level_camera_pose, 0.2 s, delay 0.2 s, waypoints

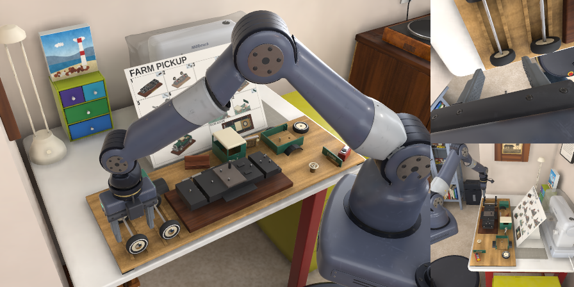R -185 725 623, 0 100 0, 86 0 51, 67. Camera 822, 0 61 79, 100 0 0
R454681406500600500586500551067

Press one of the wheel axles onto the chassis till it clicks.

R454685406500600500586500551067
